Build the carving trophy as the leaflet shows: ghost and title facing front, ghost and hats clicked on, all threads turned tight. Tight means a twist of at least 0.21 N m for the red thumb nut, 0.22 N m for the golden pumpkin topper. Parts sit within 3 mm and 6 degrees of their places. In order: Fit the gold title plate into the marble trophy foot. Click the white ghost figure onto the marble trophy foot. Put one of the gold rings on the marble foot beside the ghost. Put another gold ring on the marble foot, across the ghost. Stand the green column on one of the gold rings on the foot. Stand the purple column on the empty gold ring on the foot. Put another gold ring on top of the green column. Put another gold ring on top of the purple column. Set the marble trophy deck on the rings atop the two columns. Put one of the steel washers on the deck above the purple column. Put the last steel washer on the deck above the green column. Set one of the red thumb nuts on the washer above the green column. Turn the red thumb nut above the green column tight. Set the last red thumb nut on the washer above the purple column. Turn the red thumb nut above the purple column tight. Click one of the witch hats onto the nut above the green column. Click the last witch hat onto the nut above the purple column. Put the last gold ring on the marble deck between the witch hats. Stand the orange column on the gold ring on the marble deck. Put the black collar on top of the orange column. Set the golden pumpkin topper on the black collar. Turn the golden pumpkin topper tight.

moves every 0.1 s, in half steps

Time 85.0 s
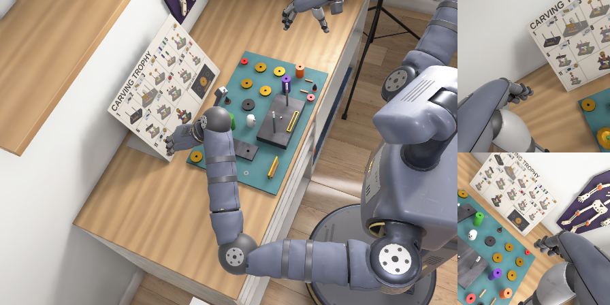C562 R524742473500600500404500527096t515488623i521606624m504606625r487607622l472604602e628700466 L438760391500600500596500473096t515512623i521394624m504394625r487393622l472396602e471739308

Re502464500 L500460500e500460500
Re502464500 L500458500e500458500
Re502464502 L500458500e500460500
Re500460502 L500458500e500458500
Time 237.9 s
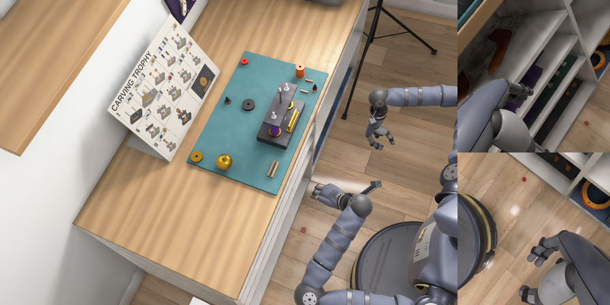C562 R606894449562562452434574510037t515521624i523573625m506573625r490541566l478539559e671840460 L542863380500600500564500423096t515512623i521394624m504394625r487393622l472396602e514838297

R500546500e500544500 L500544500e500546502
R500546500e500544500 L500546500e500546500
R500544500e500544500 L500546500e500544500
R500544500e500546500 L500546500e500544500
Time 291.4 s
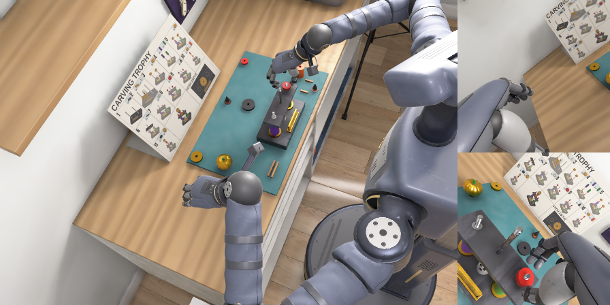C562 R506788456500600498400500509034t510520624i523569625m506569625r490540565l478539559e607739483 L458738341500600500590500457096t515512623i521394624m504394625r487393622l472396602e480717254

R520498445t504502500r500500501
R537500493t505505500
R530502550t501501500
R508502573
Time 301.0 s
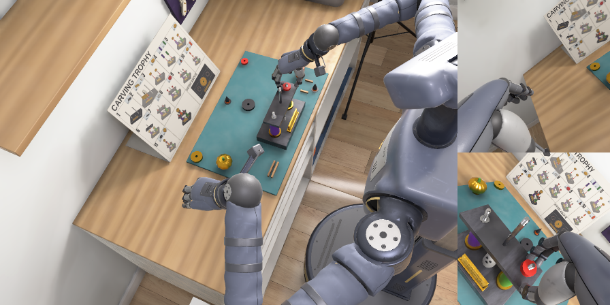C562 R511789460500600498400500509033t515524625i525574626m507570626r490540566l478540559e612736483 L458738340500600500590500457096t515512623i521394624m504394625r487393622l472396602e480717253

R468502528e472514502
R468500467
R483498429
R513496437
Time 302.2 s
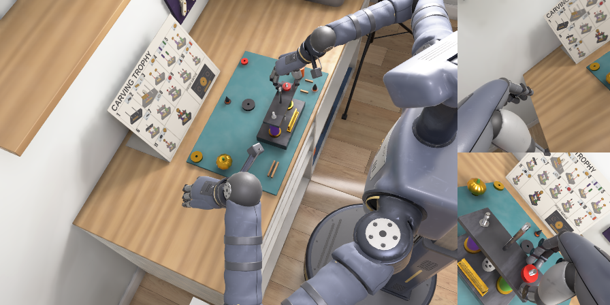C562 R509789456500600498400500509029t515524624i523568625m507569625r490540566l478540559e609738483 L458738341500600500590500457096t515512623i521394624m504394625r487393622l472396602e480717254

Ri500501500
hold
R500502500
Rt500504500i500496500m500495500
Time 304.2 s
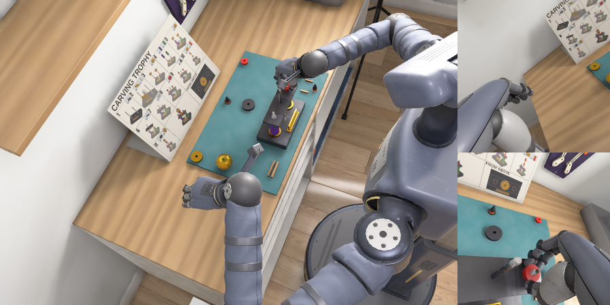C562 R509790456499600497446502584016t510532623i525562624m505563625r490542557l478542551e593757476 L458738341500600500590500457096t515512623i521394624m504394625r487393622l472396602e480717254

R500498504502558498500
R500498504500554498500i495481492r500501499e445516484
R502498504500534498500t515540479
hold
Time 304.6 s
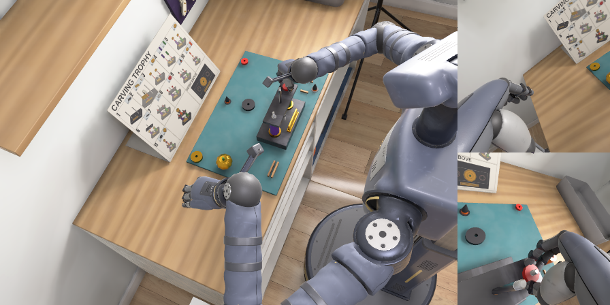C562 R509790456499600498474502596015t508532623i525562624m505563625r490543556l478542551e584761472 L458738341500600500590500457096t515512623i521394624m504394625r487393622l472396602e480717254

Rt518540479
hold
R500498502500498500500
R500498502500482500500
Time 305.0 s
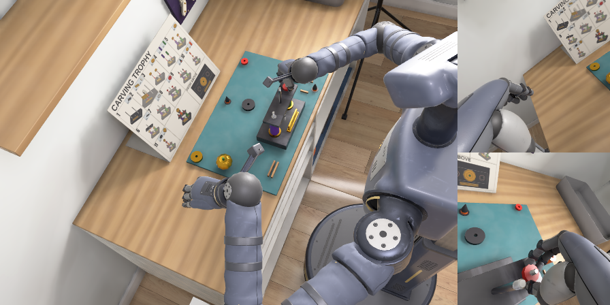C562 R509790456499600498471502596016t509532623i525562624m505563624r490543556l478542551e583761472 L458738341500600500590500457096t515512623i521394624m504394625r487393622l472396602e480717254

R500498502500464500500t519540478i496480491e532472523
R500498502500456500500
R500498500500456502500t513532487i496484494m500487494
R498498500500472502500t502512496i498494498m500496498
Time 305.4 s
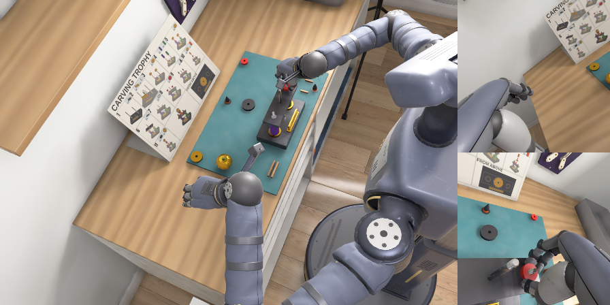C562 R509789457500600498445501583017t516531624i524565625m505561624r490543556l478542551e591755477 L458738341500600500590500457096t515512623i521394624m504394625r487393622l472396602e480717254

R496498498500488500500t495500500i500499500m500502501
Rt495499499i501500499m500504500
Rt496498499i500502500m500505500
Rt498497499i500503500m500505500
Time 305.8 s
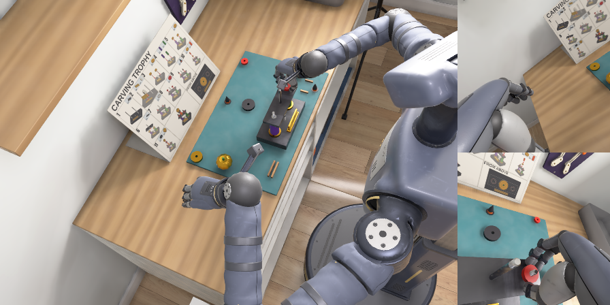C562 R509789456500600498443501582023t511528624i525566625m505565624r490543556l478542551e592754477 L458738341500600500590500457096t515512623i521394624m504394625r487393622l472396602e480717254

Rt501493500i500507501m501508501r500500503l500498503
Rt503494501i499505501m501505501r500499504l500499503
Rt504497501i499502500r500498507l500499504
Rr500499504l501497504
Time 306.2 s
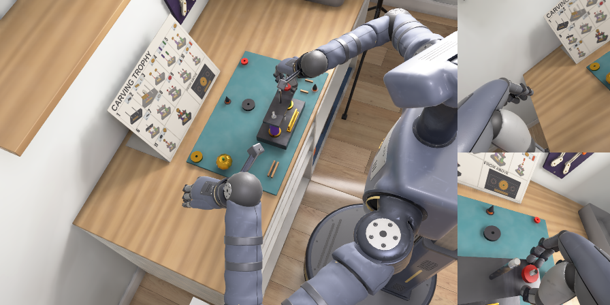C562 R509789456500600498443501582034t514522624i524571625m506571625r490541561l478541555e592754477 L458738341500600500590500457096t515512623i521394624m504394625r487393622l472396602e480717254

Rr500501504l501498504
Rr500500502
Rr500500502l501500502
hold
Rr500499501l500500501
R500496502t501498500i500503500m500502500r500499501
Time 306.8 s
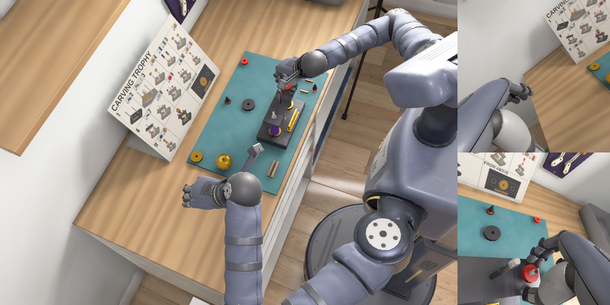C562 R509789456500600498443501582033t514522624i524570625m506571625r490541565l479539559e592754477 L458738341500600500590500457096t515512623i521394624m504394625r487393622l472396602e480717254

R498476504500502500500
R493452510500506500500r500500501
R477446534500510500500
R459454561500514500500
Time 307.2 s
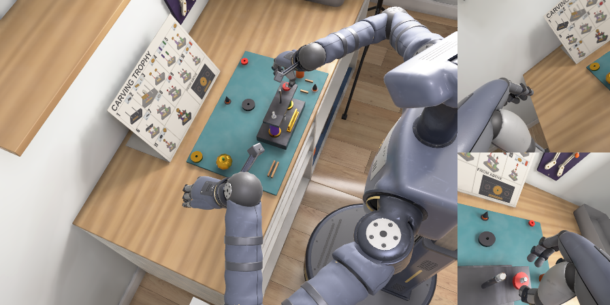C562 R507781460500600498446501584038t515520624i524573625m506573625r490540566l478539559e589752478 L458738341500600500590500457096t515512623i521394624m504394625r487393622l472396602e480717254

R448474580500518500500
R445494588500518500500
R445512588502518500500e466492499
R445522588502518500500
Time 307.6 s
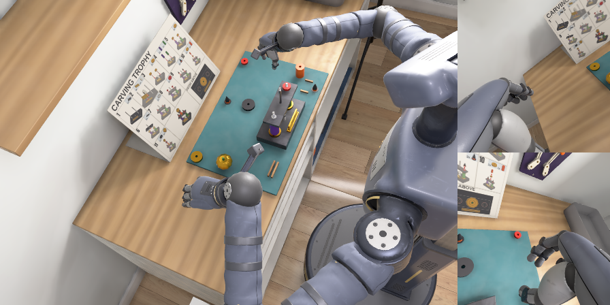C562 R495779478500600498458502591038t515520624i524573625m506573625r490541566l478539559e581750478 L458738341500600500590500457096t515512623i521394624m504394625r487393622l472396602e480717254

R445532586502518500500
R445538584502518500500
R448546580502518502500
R450552578504518502500
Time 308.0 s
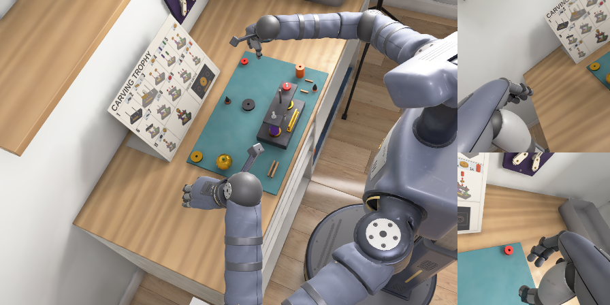C562 R484787496500600498470502595038t515520624i524573625m506573625r490541566l478539559e571751476 L458738341500600500590500457096t515512623i521394624m504394625r487393622l472396602e480717254

R452560575504518500500
R455568569504518500500
R462576557502518500500
R473580544502518500500
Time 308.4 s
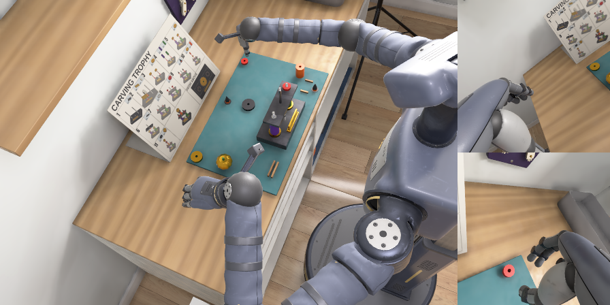C562 R474801510501600499483502599038t515520624i524573625m506573625r490541566l478539559e558752469 L458738341500600500590500457096t515512623i521394624m504394625r487393622l472396602e480717254

R484566527504514500500
R493548512504510500500
R498524504502506502500
R500508500
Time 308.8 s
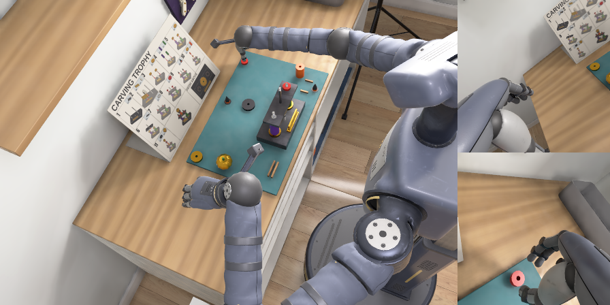C562 R472811514500600500491501600038t515520624i524573625m506573625r490541566l478539559e551753464 L458738341500600500590500457096t515512623i521394624m504394625r487393622l472396602e480717254

R502502500
hold
R500504500
R500522500
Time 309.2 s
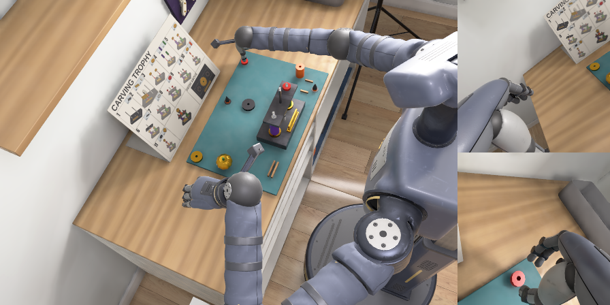C562 R472812514500600500491500600038t515520624i524573625m506573625r490541566l478539559e551754464 L458738341500600500590500457096t515512623i521394624m504394625r487393622l472396602e480717254

R502542498
R502548498
R500542500502500500500t500505500i500497500m500496500
R500526500i500489500m500490500
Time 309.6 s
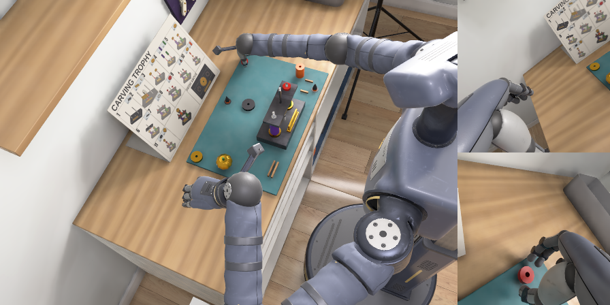C562 R472821514500600500491500600037t515521624i524573625m506572625r490541566l478539559e549756461 L458738341500600500590500457096t515512623i521394624m504394625r487393622l472396602e480717254

R500514498t500505500m500495500
R500506500t500504500i500496500m500495500
Rt500504500m500497500
Rt500504500i500501500
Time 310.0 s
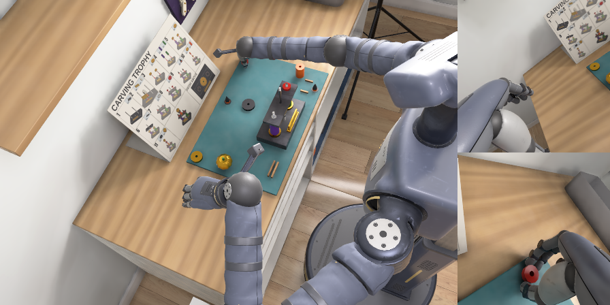C562 R472823514500600500491500600024t515526625i524565625m506565626r490541566l478539559e549756460 L458738341500600500590500457096t515512623i521394624m504394625r487393622l472396602e480717254

Rt500501500m500499500
Rt500508498i499496499m500496498r500500499l501500499
Rt501516495i499492498m500492496r500500497l501500497
R500496500t502521493i499490497m500490495
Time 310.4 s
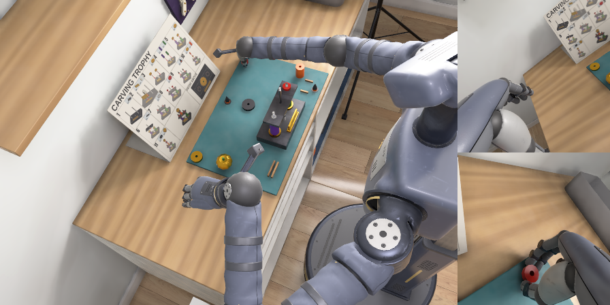C562 R472823514500600500491500600020t515528624i523564625m506564625r490541565l479539558e549756460 L458738341500600500590500457096t515512623i521394624m504394625r487393622l472396602e480717254

R500474498500494500500r500500497e515492517
R498448494500484500500t501513496i499493498m500492497r500500497l501501497e534488533
R494428475500468500500t501514496m499491497
R492418453498452500500t500513496r500500497
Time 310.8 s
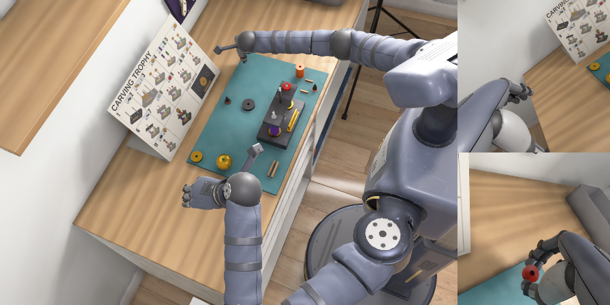C562 R471813511500600501479499598019t516529624i524563625m506564625r490540561l479540555e555755466 L458738341500600500590500457096t515512623i521394624m504394625r487393622l472396602e480717254

R489418437498444500500t501514496r500500497l500500498
R490426425500442500500t501517495i499492498m500491496l500500498
R492436415500442500500t501519494i498491498m500490496r500501497
R497440411500442500500t501520494m500489496l500501499
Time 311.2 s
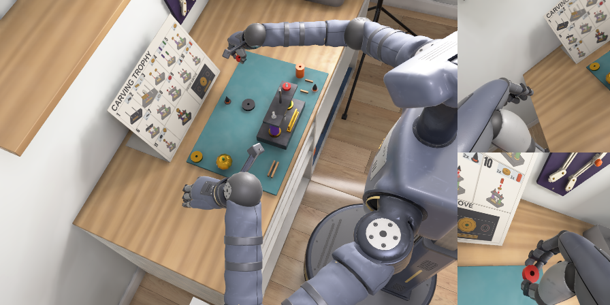C562 R469797496500600501441499581019t515529624i524563625m506564625r490540558l479540552e565753472 L458738341500600500590500457096t515512623i521394624m504394625r487393622l472396602e480717254

R503446408498442500500i498491497l500501499
R507450406498442498500r499501499e527482520
R513456405498442498500t502518494m500490496l500501499e525480518
R519458403498442500500t501517495i499493498m500491496r499501499e525484516
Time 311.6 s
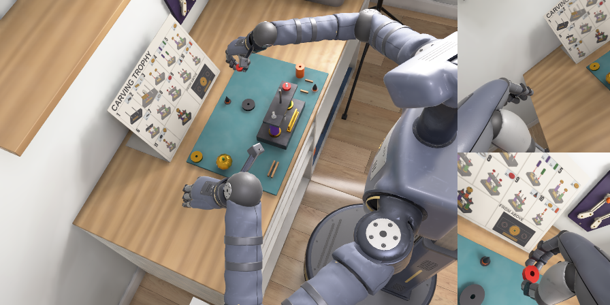C562 R471786476500600501413500549019t515529624i523562625m506563625r490542557l479541551e571750476 L458738341500600500590500457096t515512623i521394624m504394625r487393622l472396602e480717254

R525462404498442500500t501516495r500502499e525486514
R531466404498442500500
R537468407498442500500t501515496
R545472407498442500500i499493498m500492497
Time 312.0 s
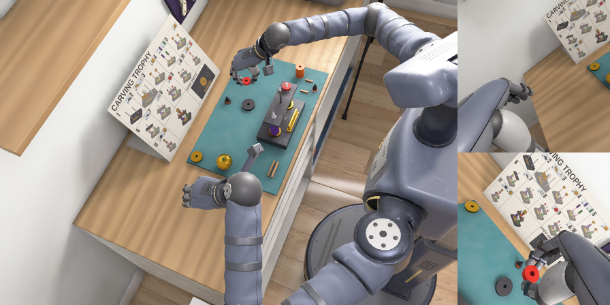C562 R477779456500600501400500508019t515529624i523563625m506563625r490543556l478542551e577747479 L458738341500600500590500457096t515512623i521394624m504394625r487393622l472396602e480717254

R551478410498442500500
R557486412498442500500i499494498
R562496419498442500500t501515496
R561504430498444498500
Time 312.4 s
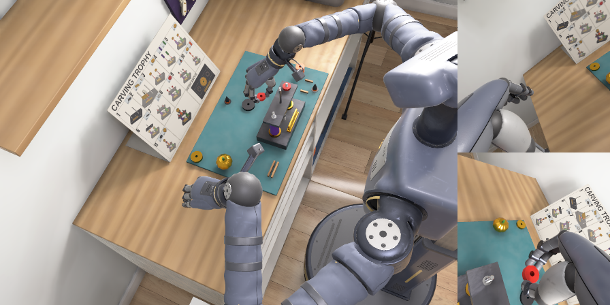C562 R490776437499600501406499466019t515529624i523562625m506563625r490543556l478542551e582745481 L458738341500600500590500457096t515512623i521394624m504394625r487393622l472396602e480717254

R546514451498454498500t501514496
R528522474498466500500
R511518489498482500500t501512497i499495499m499493498
Rt501510497i500496499m500494498
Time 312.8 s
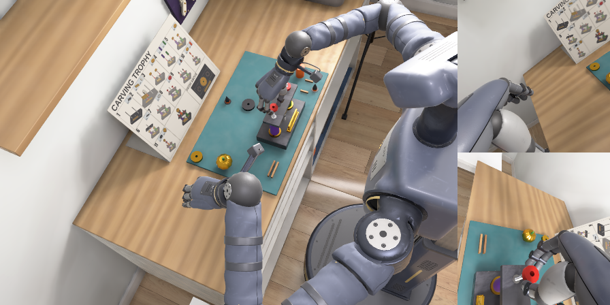C562 R497779430499600500418500443020t515529624i523563625m506564625r490543556l478542551e585746481 L458738341500600500590500457096t515512623i521394624m504394625r487393622l472396602e480717254

hold
hold
Ri499496499
Rt501511497
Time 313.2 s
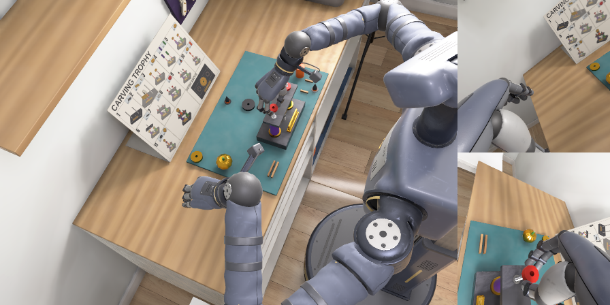C562 R497779430500600500418500443020t515528624i524563625m507564626r490543556l478542551e585746481 L458738341500600500590500457096t515512623i521394624m504394625r487393622l472396602e480717254

R500504500t501512497i499495498m499493497
R500514500498500502500
R502520500496500502500t501513497
R502520500t501514497m500493497
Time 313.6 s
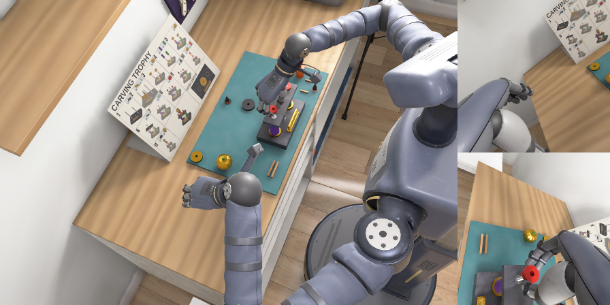C562 R497782430499600498418498443020t515528624i524562625m506563625r490543556l478542551e586747481 L458738341500600500590500457096t515512623i521394624m504394625r487393622l472396602e480717254

R500512500
R500506500
R500502500
Rt501512496
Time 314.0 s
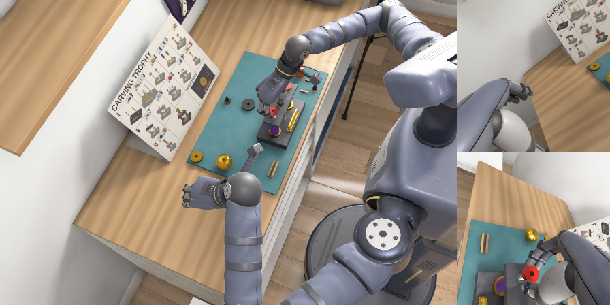C562 R497784430499600498418498443019t515529624i524563625m506564625r490543556l478542551e586747480 L458738341500600500590500457096t515512623i521394624m504394625r487393622l472396602e480717254

Rt501512497i499495499
Rt501511497
Rt501512497
R500498500
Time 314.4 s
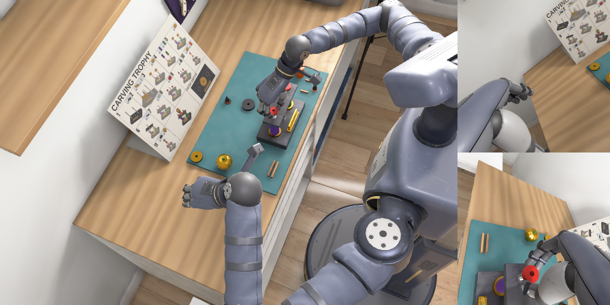C562 R497784430499600498418498443020t515528624i524563625m506564625r490543556l478542551e586747480 L458738341500600500590500457096t515512623i521394624m504394625r487393622l472396602e480717254

hold
hold
Rt501511497i499496499m500494498
hold
hold
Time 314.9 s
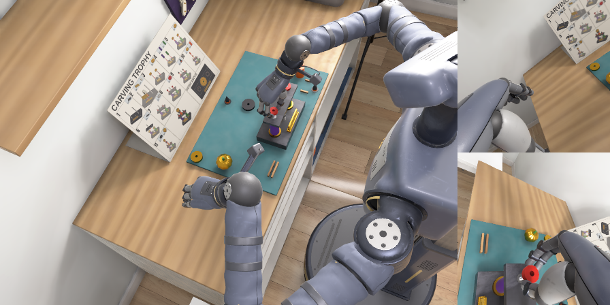C562 R497783430499600498418498443020t515529624i524563625m506564625r490543556l478542551e586747481 L458738341500600500590500457096t515512623i521394624m504394625r487393622l472396602e480717254

R500510500t501510498
R500520500
R502522500
R500518498
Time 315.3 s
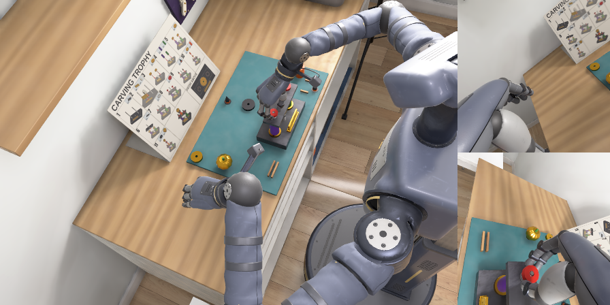C562 R497787430499600498418498443020t516528624i524563625m507564626r490543556l478542551e587748480 L458738341500600500590500457096t515512623i521394624m504394625r487393622l472396602e480717254

Rt501509498
Ri499496499m499495498
R502500500t501508498
Ri500497499
R502500500500502500500
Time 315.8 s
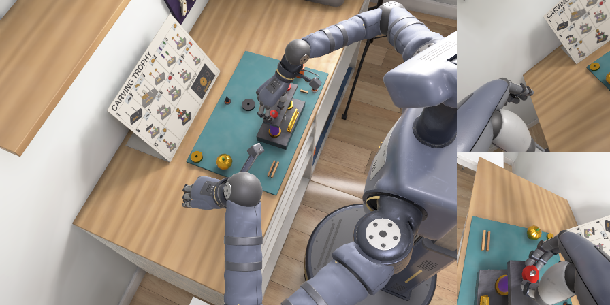C562 R496788430499600498418498443020t515528624i524563625m506564626r490543556l478542551e587749480 L458738341500600500590500457096t515512623i521394624m504394625r487393622l472396602e480717254

R500500500500518500500
R500498500500532500500
R502498500500526500500t501509498i499496499m500494498
Rt501511498i499495499m500493498
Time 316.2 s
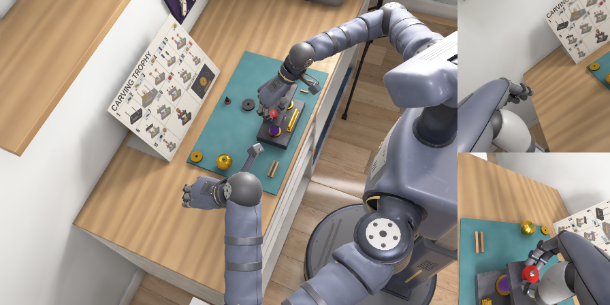C562 R496788430499600498410498457020t515529624i524563625m506564626r490543556l478542551e588750480 L458738341500600500590500457096t515512623i521394624m504394625r487393622l472396602e480717254

Rt502512497i499494499m500492497
Rt502510497
Rt502509498i499495499m500494498
R500500500t501507498i499496499
Rt501504499i499498499m500497499
Rt500501500i501500500m499500500
Rt500499500i500502500m500502500
Rt500498500i500503500m500503500
Rt500497500i500504500m500504500
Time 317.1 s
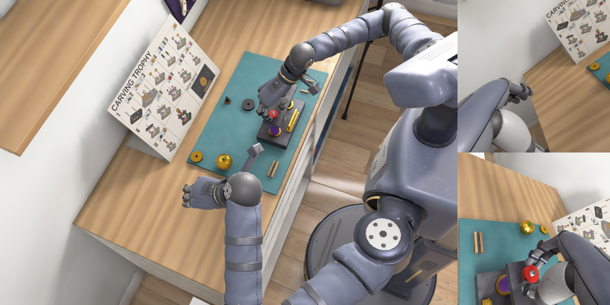C562 R496788430499600498410498457024t515527625i524565626m506566626r490543556l478542551e588750479 L458738341500600500590500457096t515512623i521394624m504394625r487393622l472396602e480717254

Rt500496500i500505500m500504500r500499502l500499501
Rt500498500r500498505l501497503
Rr500499504l500498505
Rm501500499r500498506
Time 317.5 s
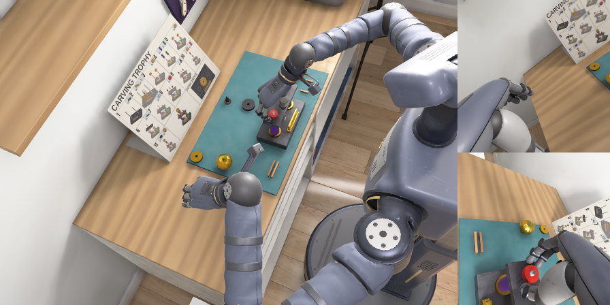C562 R496788430499600498409498458031t515524625i524570626m506570626r490542560l479539554e588750479 L458738341500600500590500457096t515512623i521394624m504394625r487393622l472396602e480717254

Rr500499505l500500502
R502500494l501500502
R507498485r500500502
R515498481r500500502l500500502
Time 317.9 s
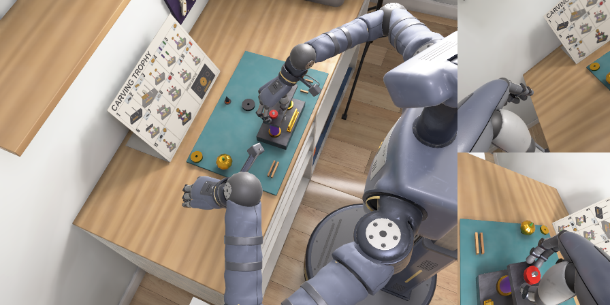C562 R497788429499600498409498458031t515524625i524570626m507570625r490541565l479539557e588750479 L458738341500600500590500457096t515512623i521394624m504394625r487393622l472396602e480717254

R525500486l500500502
R515500513
R488500553l500500502
R465502560m499496500
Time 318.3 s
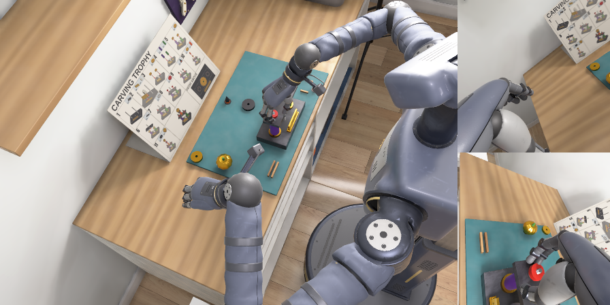C562 R499788431498600498410498457034t515524625i524571626m507575626r490541566l478539559e591749480 L458738340500600500590500457096t515512623i521394624m504394625r487393622l472396602e480717254

R456502529i499499500m499492499
R471500482i498494499m499497500
R507498438i499498500m500500499
R535498440m500501500
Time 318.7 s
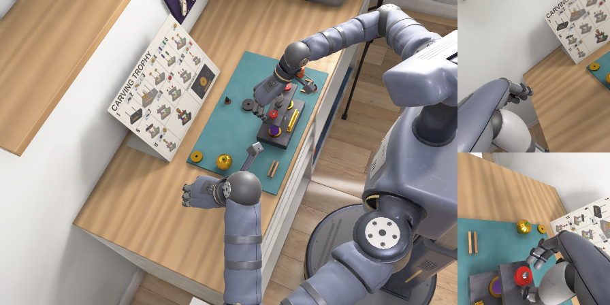C562 R494788430499600498409498458033t511521625i523569625m506568625r490541566l478539560e586751479 L457738341500600500590500457096t515512623i521394624m504394625r487393622l472396602e480717254

R546498471t505504500
R528500522
R493502566t501501500
R465504566e493482508
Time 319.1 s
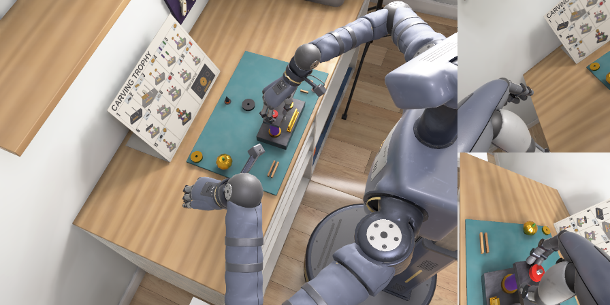C562 R499788431498600498410498457034t515524625i524570626m507575627r490541566l478539560e591749480 L458738340500600500590500457096t515512623i521394624m504394625r487393622l472396602e480717254

R454502531i500499499m499493498
R471500480i499495499
R507498436m500500499
R537498439m500501500
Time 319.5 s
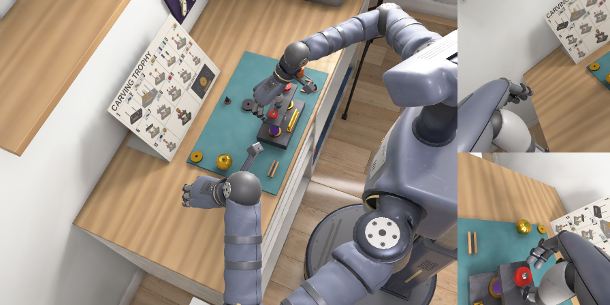C562 R494788430499600499409498458033t511520625i523569625m506568625r490541566l478539560e585750479 L457738341500600500590500457096t515512623i521394624m504394625r487393622l472396602e480717254

R548498472
R528500524
R491502566
R463502565
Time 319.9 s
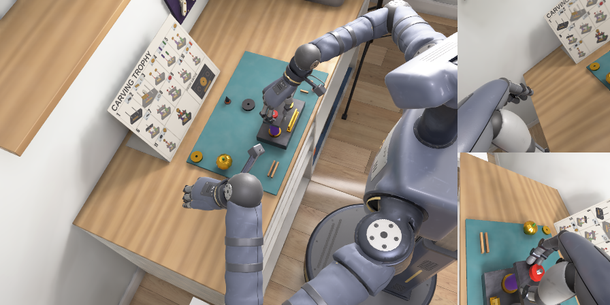C562 R499788431498600498410498457034t515524625i524570626m507575626r490541566l478539560e591748481 L458738340500600500590500457096t515512623i521394624m504394625r487393622l472396602e480717253

R454502531m499493499
R473502480i499495499m500498500
R509498436i500499500
R537498439
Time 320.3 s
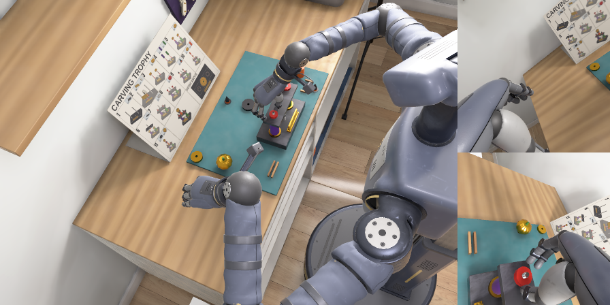C562 R494788430499600499409498458033t511521625i523569625m506569625r490541566l478539560e586750479 L457738341500600500590500457096t515512623i521394624m504394625r487393622l472396602e480717254

R546498471
R526500524
R493502564
R465502566
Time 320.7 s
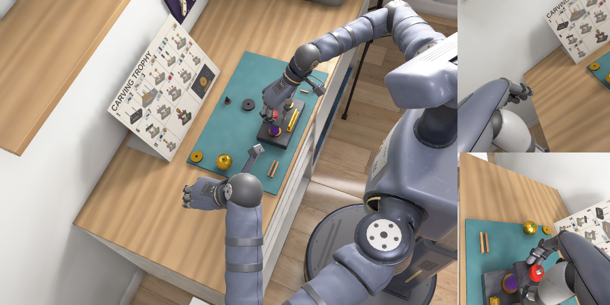C562 R499788431498600498410498457034t515524625i524570626m507575627r490541566l478539560e591748480 L458738340500600500590500457096t515512623i521394624m504394625r487393622l472396602e480717253

R454502531
R473502480i499495499
R507498436
R535498438
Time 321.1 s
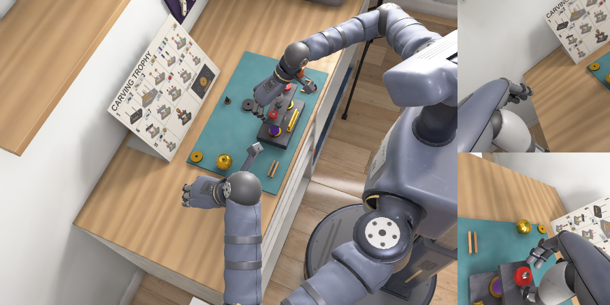C562 R494788430499600498409498458033t511521625i524569625m506569625r490541566l478539560e586750479 L457738341500600500590500457096t515512623i521394624m504394625r487393622l472396602e480717254

R546498471i500501500
R528500524t502504499
R493502566t500501500
R465502566
